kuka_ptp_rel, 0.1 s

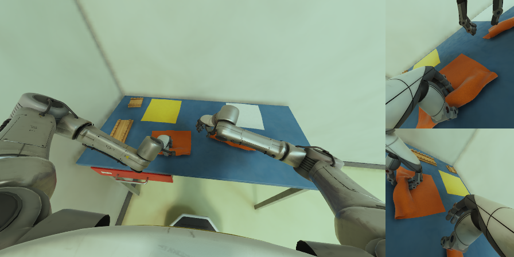R joints 44 34 -61 112 37 -65 31, 588 -6 215, 1 0 -100, 67 74 1, 40, tips 14 23 134, 25 79 135, 7 79 136, -11 79 131. L joints 63 58 -114 129 4 -70 120, 489 187 152, 0 0 -100, -100 -1 0, 35, tips 14 -26 134, 25 -77 136, 6 -76 135, -11 -72 132. Torso joints 849. Base. Head 6 50. Camera 133 9 795, 64 7 -77, 11 -99 0

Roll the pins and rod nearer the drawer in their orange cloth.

R: GRIP(40.0)
L: PTP_REL {A1 -0.47, A2 0.17, A3 -0.11, A4 0.92, A5 -0.60, A6 -0.91, A7 0.11}
L: GRIP(32.0)
